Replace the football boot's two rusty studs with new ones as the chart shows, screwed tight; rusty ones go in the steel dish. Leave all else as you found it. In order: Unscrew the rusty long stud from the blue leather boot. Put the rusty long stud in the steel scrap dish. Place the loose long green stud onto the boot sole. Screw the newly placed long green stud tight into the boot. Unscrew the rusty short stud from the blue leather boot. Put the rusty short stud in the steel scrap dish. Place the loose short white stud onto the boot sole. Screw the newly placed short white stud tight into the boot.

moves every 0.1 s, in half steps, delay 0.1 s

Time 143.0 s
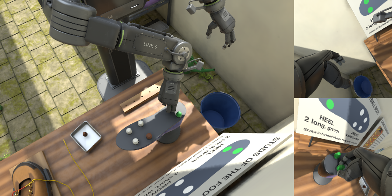C564 R515666326500600501480501402011t512528604i519552605m504549604r492536547l482535542e454586346 L556644377500600499424500565053t513493604i520428606m505428605r492466555l482467550e576584457

R498498498498416498500t502499500i500503500m500502500e443484475
R496498500500378500500e403502447
R496498502500364500500t502500499i500501500
R496498502500360498500i500499500e378536435
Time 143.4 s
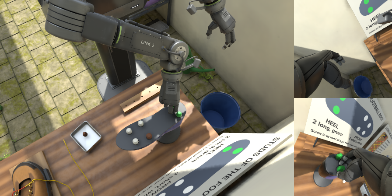C564 R515666326499600500503500400017t512524604i519555605m504552604r492536547l482535542e449584344 L556644377500600499424500565053t513493604i520428606m505428605r492466555l482467550e576584457

R496498502500360498500t500501499i500499500
R496498502502362498500
R496500502502366498500
R500500500502376496500t499500500e441556471
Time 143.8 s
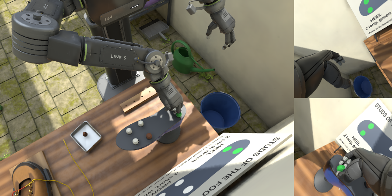C564 R515666326498600500568501427016t513524603i519555605m504550604r492536547l482535542e430589335 L556644376500600499424500565053t513493604i520428606m505428605r492466555l482467550e576584457

R504498500501386494500m501501500e451598464
R502498500502384496500m501502500e466640463
R498498498502374496500t500498501m501502501r500499504l500499503
R494498499504364498500t501500501r500498509l500498508
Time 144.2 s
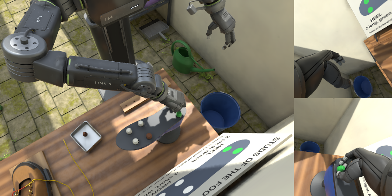C564 R516666326498600499600502499018t512523603i519555605m505552604r492536547l482535542e421603329 L556644377500600499424500565053t513493604i520428606m505428605r492466555l482467550e576584457

R496498500504362496500t502511498i500494498m500495499r500498507l501498506
R499498506t503522492i499488496m499489495r500500502l501500502
R499498506504476496500t503526489i498485495m499487494r500500498l501500498
R496498504502548500500m500490495e466480497
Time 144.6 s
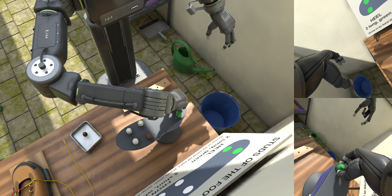C564 R515666325500600500575501567012t513528603i520554605m505551604r492534554l482533549e429619328 L556644376500600499424500565053t513493604i520428606m505428605r492466555l482467550e576584457

R496498504500598500500t503524489i498486495m500491496r500500498l500500498
R496498504498622500500t504523490r500500498l500500498
R497498506500626498500r500500498
R499498506502624498500r500500498l500500498
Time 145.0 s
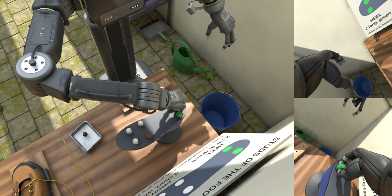C564 R515666325499600499595502530010t512529603i520553605m505549604r492534551l482533546e422613328 L555644377500600499424500565053t513493604i520428606m505428605r492466555l482467550e576584457

R499498506502622498500e511444511
R500498504500624496500
R500498504498630496500r500501498l500501499
R502498504496636496500e584472518
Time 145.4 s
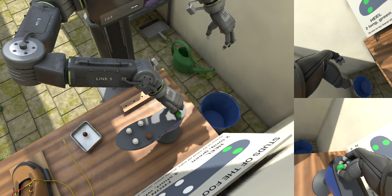C564 R515666326498600501595502468010t511529603i520553605m504549604r492534549l482533544e421602329 L556644376500600499424500565053t513493604i520428606m505428605r492466555l482467550e576584457

R502498502496640498500e607454532
R502498502498642498500e630430556
R502498502496642500500e642418581
R500498500496636500500t504517494i498491497m500494498r500501500l500501500e641426596
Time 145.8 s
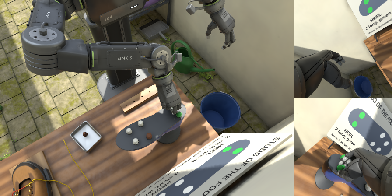C564 R515667326500600502534502406009t511529603i520552605m504549603r492535548l482534543e437595334 L555644377500600499424500565053t513493604i520428606m505428605r492466555l482467550e576584457

R500496500494616501500t502505498i499497499m500498499r500501500l500501500e616456584
R500496498496580500500t500499500i500501500m500501500r500499500l500499500
R500498498496504500500t500499500i500502500m500501500r500499500l500499500e516484521
R498498498498432498500t501499500i500502500m500502500e461480488
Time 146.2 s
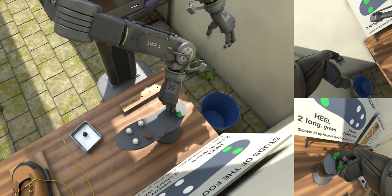C564 R515666326500600501466501406012t510527603i520553605m504550604r492535548l482535543e456586347 L556644377500600499424500565053t513493604i520428606m505428605r492466555l482467550e576584457

R496498498498384498500t502499500i500502500e411496452
R496498500500366498500i501500500
R496498502500360498500i500499500e378530435
R496498502500360498500i500499500
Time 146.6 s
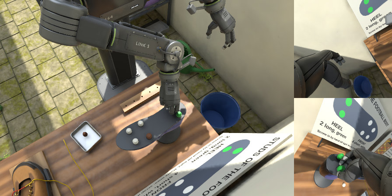C564 R515666326499600500517500401017t512524604i520555605m504552604r492534548l481534543e445585342 L556644377500600499424500565053t513493604i520428606m505428605r492466555l482467550e576584457

R496498500500362498500t500502499
R496498500500364498500
R500498502502372498500t499501500e437548472
R504498502502382496500m501503500e447588465
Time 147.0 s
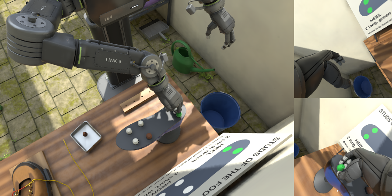C564 R514666326498600500583502445015t512526603i520556605m504550603r492534548l481534543e428590334 L555643376500600499424500565053t513493604i520428606m505428605r492466555l482467550e576584457

R504498502500384496500e462632461
R498498498500376496500
R494498497502366496500t501498501i500497501m501499502r500500508l501499507
R496500498504362498500
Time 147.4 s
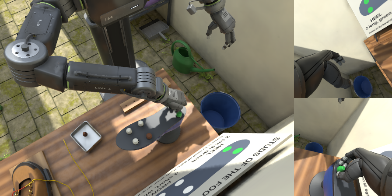C564 R516666326498600499599502512017t511524604i520554605m505553603r492534548l481534543e421607328 L556644377500600499424500565053t513493604i520428606m505428605r492466555l482467550e576584457

R498500504504380498500i500501500m500498501
R499500506504422498500t502510498i499495498m500498499r500500501l500500501
Rt503521493i498490496m499494496r500500498l500500498
Rt504529488i498486495m499490494
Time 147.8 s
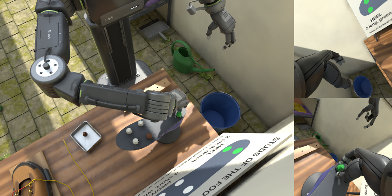C564 R516666325499600500572501570018t512522604i520554606m505552605r492534555l482533550e431620328 L556644376500600499424500565053t513493604i520428606m505428605r492466555l482467550e576584457

Rt503523490i498489496m500492495r500500497l501500498
Rt503524489i498488495m500490495l501500498
R498496504500504500500t503523490r500500498
R496496504500522500500i498487495r500500498l500500498
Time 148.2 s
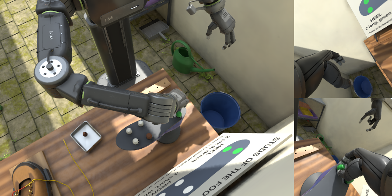C564 R515667326500600501565499576011t513528603i520552605m505551604r492534552l483533547e432620328 L556644376500600499424500565053t513493604i520428606m505428605r492466555l482467550e576584457

R498496504498546500500r500500498l500500498
R498498502498580500500e445468493
R498498502498610500500r499500498l500501498
R498498502500622500500
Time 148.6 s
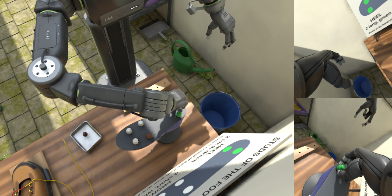C564 R515667326500600500576500565011t511528603i520551604m505551604r492534550l483533545e426618328 L556644376500600499424500565053t513493604i520428606m505428605r492466555l482467550e576584457

R498498502502622498500
R498498502502620498500i498489496r500501499l500501499
R498498502500620498500e511446511
R498496502500622498500
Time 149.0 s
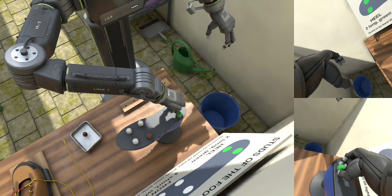C564 R515667326498600500600502491011t511528603i520551605m505551604r491534549l482534544e420605329 L556644377500600499424500565053t513493604i520428606m505428605r492466555l482467550e576584457

R500496500498630496500t506523490i498488496m500489495r500501499
R500496500498636496500e582476517
R500498498498642498500e610456534
R498500496500644500500t510521491i498490496m498488494r500501499e630430558
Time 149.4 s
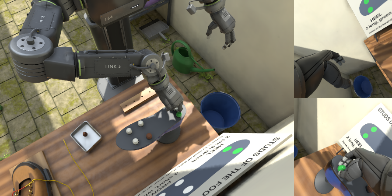C564 R515666327500600501568501427011t508529603i520550605m507554605r492535548l482535543e427600330 L556644377500600499424500565053t513493604i520428606m505428605r492466555l482467550e576584457

R498498498500642502500t510519493i498492497e644420583
R498498500498636502500t506513496i498495498m500494497e639430596
R498496500496614502500t500504499i500499500m500499500e612460580
R498496500498572500500t497501499i500501500m500502500r500499500
